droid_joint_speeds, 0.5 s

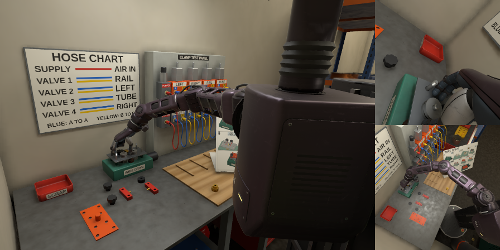R joints 82 70 -106 55 135 -43 -58, 511 -496 92, 0 0 -100, 93 37 0, 39, tips 13 14 105, 20 65 105, 5 66 105, -8 34 55, -18 33 50. Torso joints 727. Base. Camera 203 325 497, 4 -95 -30, -100 -5 4

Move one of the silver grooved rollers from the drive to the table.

[0.00, 0.01, 0.00, 0.01, 0.00, 0.00, 0.00, 0.71, 0.000, 0.010, 0.000, -0.001, -0.022, 0.002, 0.002, -0.019, 0.000, 0.000, 0.000, 0.000, 0.000, 0.000, 0.000, 0.000, 0.000, 0.000, 0.000]
